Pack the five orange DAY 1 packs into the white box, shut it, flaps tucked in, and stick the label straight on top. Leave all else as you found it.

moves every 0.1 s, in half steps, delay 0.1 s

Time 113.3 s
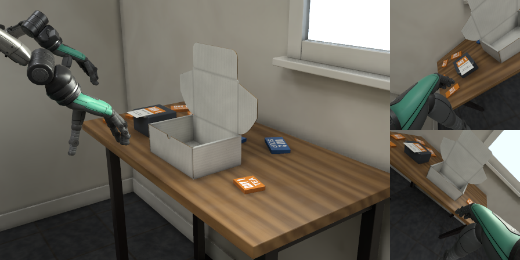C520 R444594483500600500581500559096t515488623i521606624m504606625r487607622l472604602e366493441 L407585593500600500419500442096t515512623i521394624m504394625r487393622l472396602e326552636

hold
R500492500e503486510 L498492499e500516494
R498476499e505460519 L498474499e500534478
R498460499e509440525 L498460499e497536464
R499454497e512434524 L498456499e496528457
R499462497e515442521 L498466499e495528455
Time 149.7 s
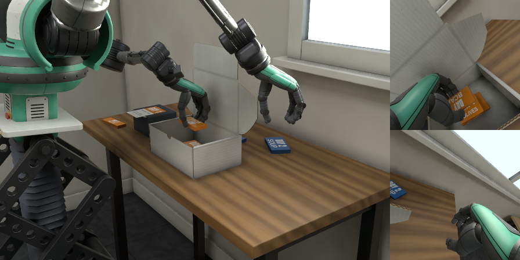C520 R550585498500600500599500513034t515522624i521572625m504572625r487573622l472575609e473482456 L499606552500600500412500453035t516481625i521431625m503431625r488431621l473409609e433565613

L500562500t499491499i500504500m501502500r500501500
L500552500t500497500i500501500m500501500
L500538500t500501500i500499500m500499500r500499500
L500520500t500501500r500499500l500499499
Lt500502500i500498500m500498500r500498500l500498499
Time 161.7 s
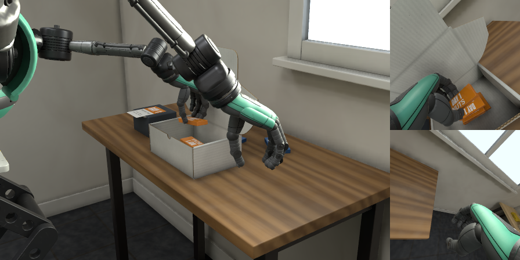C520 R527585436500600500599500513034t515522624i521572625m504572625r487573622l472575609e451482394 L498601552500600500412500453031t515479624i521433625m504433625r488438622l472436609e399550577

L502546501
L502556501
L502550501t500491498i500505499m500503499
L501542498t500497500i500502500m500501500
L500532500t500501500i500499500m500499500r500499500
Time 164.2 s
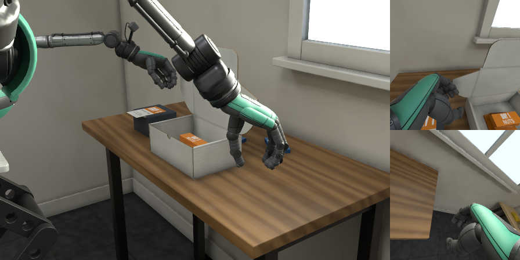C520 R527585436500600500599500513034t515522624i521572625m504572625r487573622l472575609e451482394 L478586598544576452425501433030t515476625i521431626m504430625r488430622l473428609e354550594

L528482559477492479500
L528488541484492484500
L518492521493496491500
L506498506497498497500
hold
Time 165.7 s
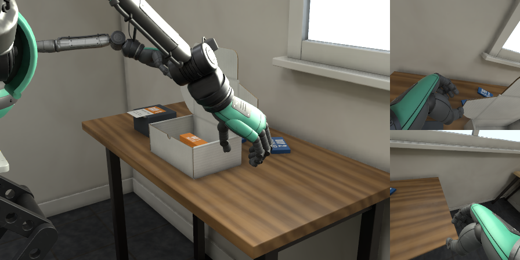C520 R522584452491587549597518487034t515522624i521572625m504571625r487573622l472575609e451487387 L484581610556561444429500429030t515476625i521431626m504430625r488430622l473428609e359554593

R485456586599560549500e501554456
R494442585607564558500e502562456
R502430579612566567500e506570460
R511426567615566578500
R518426553620564588500
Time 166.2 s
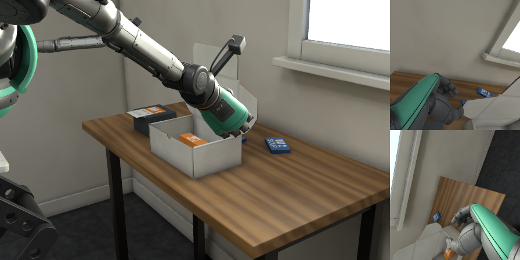C520 R521567476512508599559579486034t515522624i521572625m504571625r487572622l472575609e452501377 L484581610556561444429500429030t515476625i521431626m504430625r488430622l473428609e359554593

R522432540621560595500
R524446529621556603500
R519464526619550609500
R512486525614544612500
R501504532609536614500
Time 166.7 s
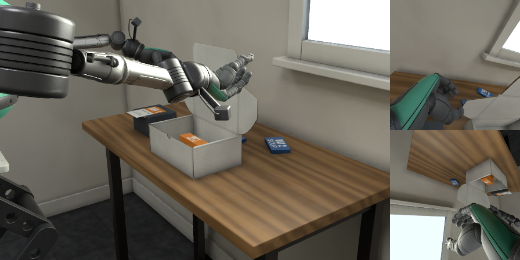C520 R529551483579463549490571570034t515522624i521572625m504571625r487572622l472575609e455523372 L484581610556561444429500429030t515476625i521431626m504430625r488430622l473428609e359554593

R487518542602530616500e526586524
R471524553593524615500e527574531
R452528564582518611500e527566537
R440530568571514607500e526560541
R429522571560510601500e525550543
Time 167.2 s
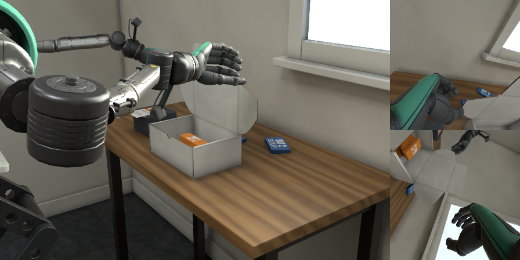C520 R523560495591535521488475596034t515522624i521572625m504571625r487572622l472575609e462545378 L484581610556561444430500429030t515476625i521431626m504430625r488430622l473428609e359554593

R421518568550506594500e523544542
R419512563541504584500e520536541
R421506555532502573500e517528538
R429500545523500561500e514522532
R439502536516500550500e514518528
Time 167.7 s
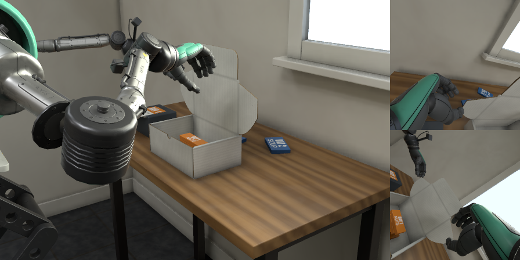C520 R500565513546580540527445579034t515522624i521572625m504571625r487572622l472575609e468556390 L484581610556561444430500429030t515476625i521431626m504430625r488430622l473428609e359554593

R453498526510498537500 L500500500
R469498517507498523500
R485496507502500511500
R496500501501500504500
R498500499
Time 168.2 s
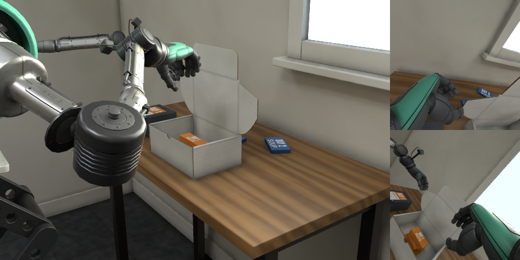C520 R491565518525585546541448575034t515522624i521572625m504571625r487572622l472575609e470559395 L484581610556561444429500429030t515476625i521431626m504430625r488430622l473428609e359554593

hold
hold
R511490518501506498500 L498498499
R520478541501512498500 L496498499499500502500
R529468563500520500500
R535464576500524500500
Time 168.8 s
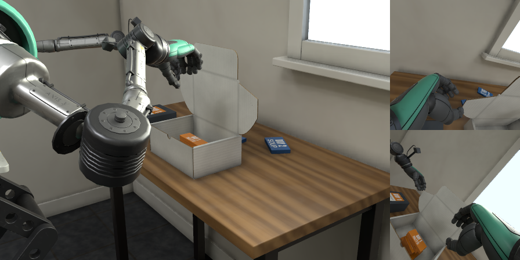C520 R493563522527585545543447573034t515522624i521572625m504571625r487572622l472575609e472562401 L484581609556561444429500429030t515476625i521431626m504430625r488430622l473428609e359554593

R539460583501526498500
R540460586501526498500
R540460586501528498500e513482621
R541464584501528498500
R540468586501528498500
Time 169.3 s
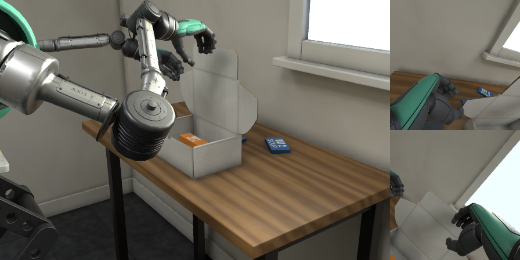C520 R503554543536585538559448562034t515522624i521572625m504571625r487572622l472575609e478564433 L484581610556562444430499429030t515476625i521431626m504430625r488430622l473428609e359553593

R540474586501526498500
R536482574501522498500
R530490555501518498500
R517496529
R506498508503504499500
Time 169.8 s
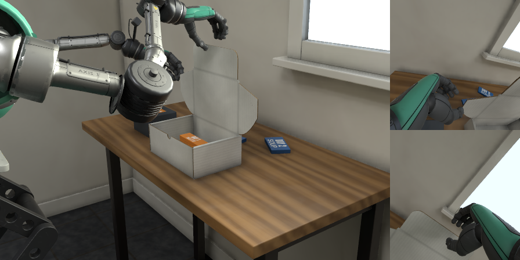C520 R513548563544585529570447548034t515522624i521572625m504571625r487572622l472575609e475556459 L484582610556562444430499429030t515476625i521431626m504430625r488430622l473428609e359553593

hold
hold
R503510499 L510498482t500498500i500502500m500502500r500502500l500502500
R502520501 L522498467503502499500t500495499i500504499m500501500r500505500l500505500
R502524501 L526498460t500497500m500502500r500503500l500502500
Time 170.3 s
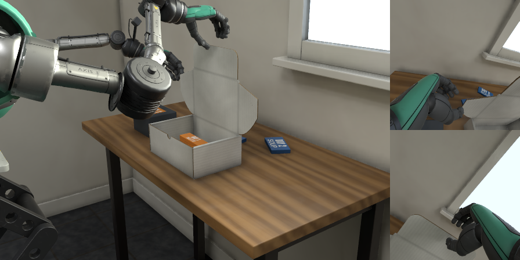C520 R514548564545585529571447546034t515522624i521572625m504571625r487572622l472575609e475556460 L484581608556561444430499429029t515475625i521431626m504431625r488430622l473428609e359553593

R500524500 L524498462500500500500t500495500i500505500m500505500r500506500l500505500
R499524497 L523498466i500504500r500506500l500505500e513494500
R498522499 L519498469t500496500i500504500m500505500
R498524499e502506494 L512498479t500496500i500505500m500505500r500506500l500505500
R500522500 Lt500496500i500505500m500505500r500506500l500505500
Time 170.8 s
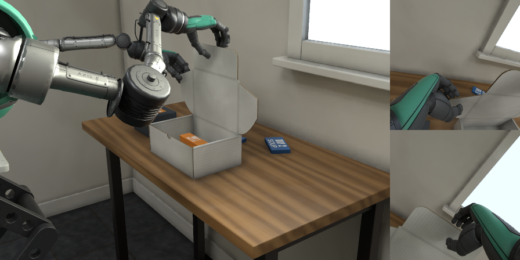C520 R514555564545584529571447546034t515522624i521572625m504571625r487572622l472575609e474559459 L491581599556562444429500429017t515469624i521438625m504436625r488438622l473435609e363553593

R500512500 Lt500496500i500505500m500505500r500506500l500505500
R497504497501500498500 L500500500t500496500i500505500m500505500r500506499l500505500
R481504487506500487500 Lt499495500i500505500m500505500r500501499l500505500
R466508476514502477500 Lt499495500i500505500m500505500l500505500
R460514474518502472500 Lt499500500i500505500m500505500l500504500
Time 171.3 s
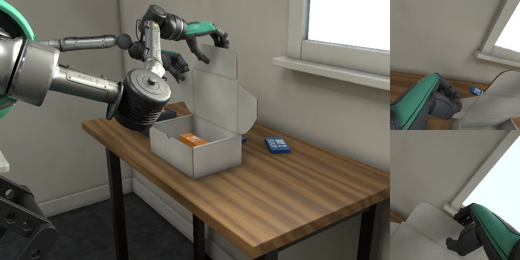C520 R513558563548582531569443545034t515522624i521572625m504571625r487572622l472575609e474562456 L491581598556562444429500429005t515464625i521445626m504444625r488445622l472443609e363553593

R464518475521500471500 Lt500497499i500501500m500500499l500505500
R469524479519500471500 Lt501491497i500503498m500500499
R474530483519500471500l500498500 Lt502486495i500504497m500501498r500502499
R479534488519500471500e487528470 Lt502485495i500502498
R481538489518500472500l500496500e486526474
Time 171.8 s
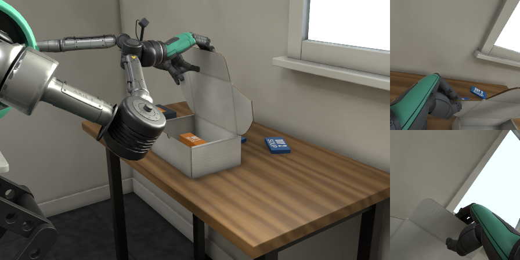C520 R504562557567561543551420533034t515522624i521572625m504571625r487572622l472577609e472572445 L491581598556562444429500430001t514465625i521452625m504446625r487442622l472449609e363553593

R483544488520502473500e484528480
R487552489520502473500l500496501
R492558493519500471500i500498500l500496501 Li500499500
R495560496518500472500l500495501 Lt505487496r501506498
R498562499516500478500 Li500501500m501503499
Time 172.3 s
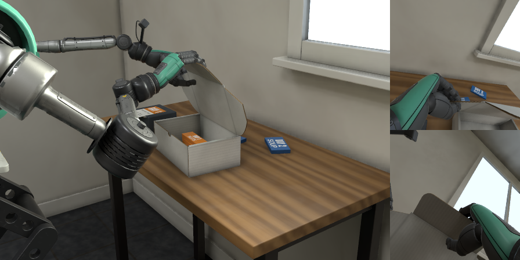C520 R500571555579533551527406519035t515522624i521572625m504571625r487572622l473576609e468579440 L491582598555562444429500430001t513464624i521452624m503445625r487440623l472449609e363553592

R506560502512500483500m500499500
R513562506508500488500i500496500
R518556510508500490500i500495500r500498499l500500499 Li500503499
R514538507i500494499m501495499r500497499l500502499 Lm500504498
R508514503m501492499
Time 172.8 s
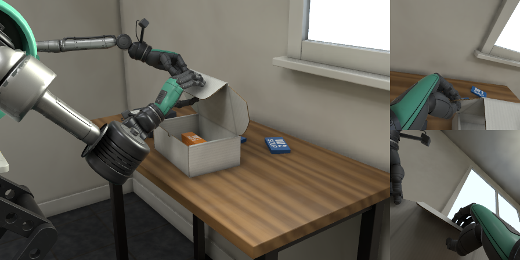C520 R501583556583514554511401508039t515522624i521574626m503578626r487574622l473571610e463583444 L491581598556562444429500429000t514463624i521450625m504445625r488441622l472449609e364553592

R492478493495502507500i500495499m501491499l500502500e509492486 Li499505498
R480448485492502512500m500492498
R473432480491500514500m500494499r500501500
R471430479490500516500
R467432478491500514500i499500500
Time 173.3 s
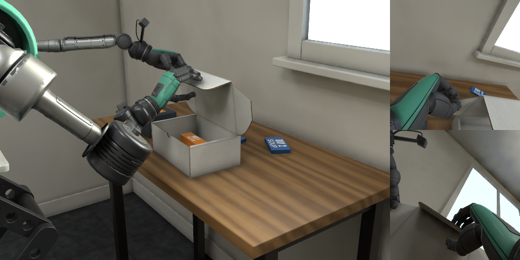C520 R498577553582521553517402512032t515522624i521569625m504569625r487572621l473574609e465582440 L491581598556562444429500429000t515462624i521450625m504446625r488443622l472449609e363553592

R464438475491500514500t500502500r500498500l500498500e511490481
R476450471494498517500t500504500i500499500e514488479
R494460468497496522500t500502500i501500500m500502500r500499500
R518470462496496528500r500499500
R532474456497494533500i500501500
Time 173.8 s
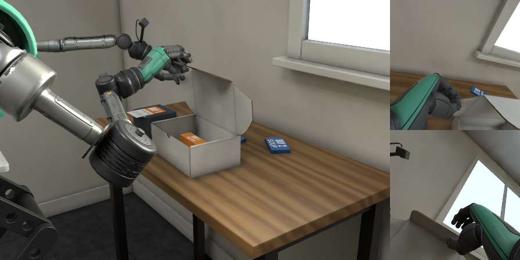C520 R491563546577537553532407518028t515525624i521568625m504568625r487571621l473572609e468579434 L491581598556561444429500429000t515462624i521450625m504446624r488443621l472449609e363553592

R545484454500492536500
R554492453501492539500e518468441
R561498453501492539500
R564502457501492539500
R567510460501492539500
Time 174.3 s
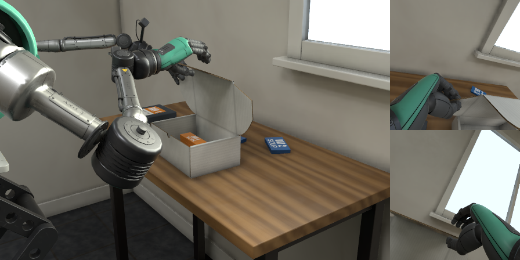C520 R503560535557560557559422522030t515524624i521569625m504569625r487570621l473572609e472573419 L491581598556562444429500429000t515462624i521450625m504446624r488443621l472449609e363553592

R569514460502492537500
R568518462504492537500e506460451
R569520467506492538500
R567522472506492538500
R565526476506492538500
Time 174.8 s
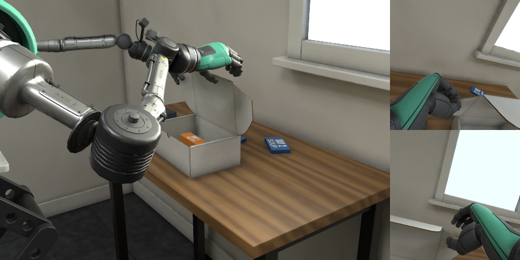C520 R519564525529573562580446526030t515524624i521569625m504569625r487570621l473572609e474563406 L491581598556562444429500429000t515462624i521450625m504446624r488443621l472449609e363553592

R562528479508492537500
R560530481508490537500
R557534484508490537500
R553536487510492537500
R548536489510492537500
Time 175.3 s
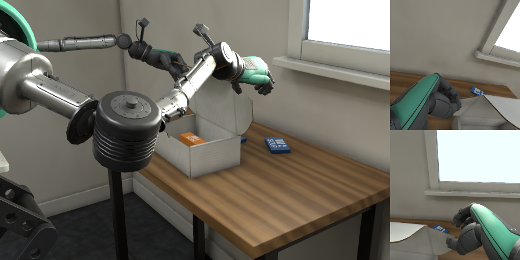C520 R535572520498573568592474530030t515524624i521569625m504569625r487570621l473572609e476558404 L491581598556562444429500429000t515462624i521450625m504446624r488443621l472449609e363553592

R542536489511492536500
R532532492510492531500
R525524496509494524500
R513514500504496512500
Lt502490498
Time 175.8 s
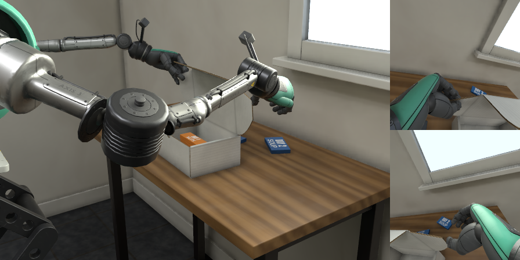C520 R544581518473563573594499535030t515524624i521569625m504569625r487570621l473572609e477559411 L491581598556562444429500429000t515462624i521450625m504446624r488443621l472449609e363553592

R498500499
hold
hold
hold
R483502511499506502500t500501500r500498500l499498500
